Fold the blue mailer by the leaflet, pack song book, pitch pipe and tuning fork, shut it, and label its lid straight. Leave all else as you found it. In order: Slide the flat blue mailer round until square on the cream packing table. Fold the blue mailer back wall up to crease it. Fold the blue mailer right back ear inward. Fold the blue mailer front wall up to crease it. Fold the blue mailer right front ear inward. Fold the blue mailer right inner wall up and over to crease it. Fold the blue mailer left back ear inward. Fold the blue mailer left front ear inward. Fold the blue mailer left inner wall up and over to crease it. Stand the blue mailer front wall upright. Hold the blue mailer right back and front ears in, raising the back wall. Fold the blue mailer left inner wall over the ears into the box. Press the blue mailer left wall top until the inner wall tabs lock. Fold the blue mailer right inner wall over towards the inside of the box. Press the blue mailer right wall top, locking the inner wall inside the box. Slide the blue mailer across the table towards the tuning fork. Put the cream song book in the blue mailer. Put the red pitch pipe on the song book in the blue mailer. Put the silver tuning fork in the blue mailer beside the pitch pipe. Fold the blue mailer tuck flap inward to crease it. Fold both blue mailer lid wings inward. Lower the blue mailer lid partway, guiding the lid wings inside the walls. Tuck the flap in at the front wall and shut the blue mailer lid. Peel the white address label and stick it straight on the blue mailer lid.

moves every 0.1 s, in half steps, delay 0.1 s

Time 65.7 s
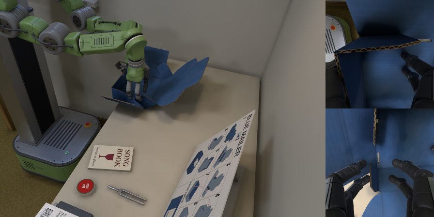C542 R489682472506600505531493595050t518467646i518533646m482524646r482476647e410628482 L483699523506600498595493469080t518549646i518453646m482452647r482557646e415645567

Rm500482493r500514498
Rm500486495r500514497
Rm500488496r500514497
Rm500486494r500515495
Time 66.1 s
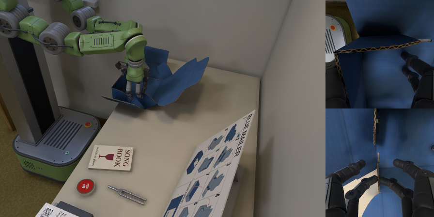C542 R489682472506600505531493595053t518465646i518534646m482505640r482489646e410628482 L483699523506600498595493469080t518549646i518453646m482452647r482557646e415645567

hold
hold
R481508505
R461516509r500515494
R451524512
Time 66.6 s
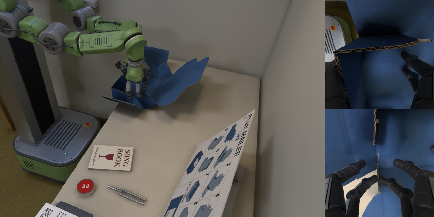C542 R489681472506600505531494595053t518465646i518534646m482503641r482489647e409629482 L483699523506600498595493469080t518549646i518453646m482452647r482557646e415645567

R456530513
R462536511
R469538510
R481526507
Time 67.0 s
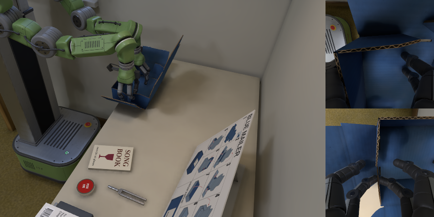C542 R479687475506600505531494595053t518465646i518534646m482503641r482489647e400634484 L483699523506600498595493469080t518549646i518453646m482451647r482557646e415645567

R493514504
hold
hold
Rt500502500i500497500
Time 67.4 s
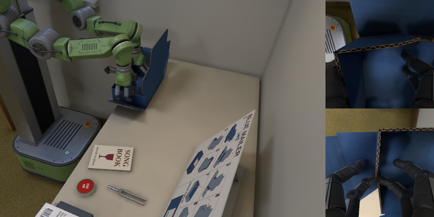C542 R477690476506600505531494595053t518465646i518534646m482503641r482489647e397636485 L483699523506600498595493469080t518549646i518453646m482451647r482557646e415645567

Rt500521501i500489502
Ri500480496
Rt500522499i500480495
Rt500514497i500480493
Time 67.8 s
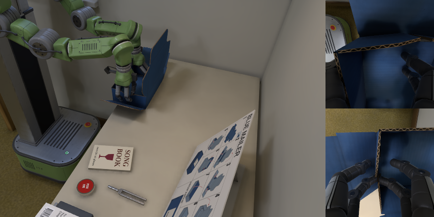C542 R477690476506600505531494595027t518481647i518524647m482503641r482489647e397636485 L483699523506600498595493469080t518549646i518453646m482451647r482557646e415645567

Rt500514496i500484494
Rt500514495i500485495
Rt500515494i500485494
hold
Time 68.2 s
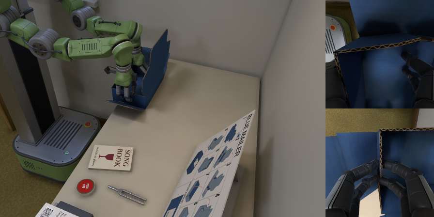C542 R477690476506600505531494595000t518494646i518509642m482503641r482489647e397636485 L483699523506600498595493469080t518549646i518453646m482451647r482557646e415645567

hold
R503504514498500492500t500501498
R507506527496502484500t500501497
R504508526495502481500t500502495
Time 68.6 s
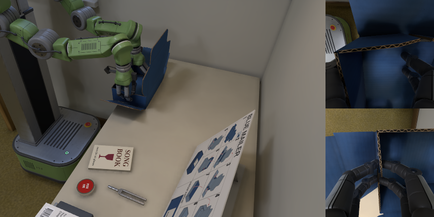C542 R477690477508600504531494595000t518494646i518508642m482503641r482489647e396637485 L483699523506600498595493469080t518549646i518453646m482451647r482557646e415645567

R501510514495500479500t500508494i500489495 L495510503i500499500r500498501
R499510506495500479500t500513493i500491496r500516493 L497498503500500498500
R497510505495500481500t500517493i500492496 L499480502498502492500
R497508503497500486500 L500446500496502493500t500499500i500501500m500501500r500497500
